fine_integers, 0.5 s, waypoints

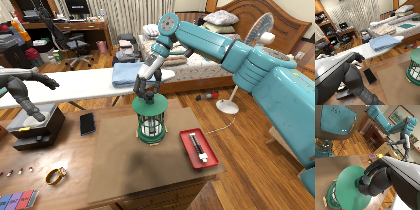R 530 -114 250, 0 0 -100, -38 92 0, 36, tips 15 21 124, 23 72 125, 6 73 125. L 511 181 302, 2 -39 -92, -100 -4 0, 96, tips 14 27 114, 21 -121 115, 4 -122 116. Base. Head -17 42. Camera 153 -25 535, 71 -22 -67, -30 -95 0
52980,-11377,24963,6119,-30779,-58,3645,1481,2114,12411,2350,7230,12545,600,7288,12538,51118,18094,30192,20449,-19620,4220,9600,1447,2710,11401,2083,-12134,11470,399,-12177,11571,0,0,0,-3042,7291

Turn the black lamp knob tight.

52980,-11377,25163,5217,-30944,-60,2161,1488,2833,12413,2356,6714,12557,597,6340,12544,51142,18161,30162,20448,-19614,4219,9563,1500,2745,11357,2073,-12046,11461,405,-12180,11564,0,-26,1,-3025,7291
